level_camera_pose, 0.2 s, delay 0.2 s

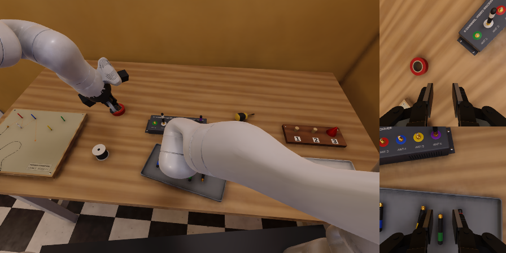R 17 571 320, 10 89 45, 97 1 -24, 27. L -261 483 476, 5 91 41, 58 31 -75, 27. Camera 670, 0 79 61, 100 0 0
R504643330510589545597501476027 L435621369505591541558531425027

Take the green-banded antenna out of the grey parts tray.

R502655327513588545596500472027 L429619368505588547582524447027
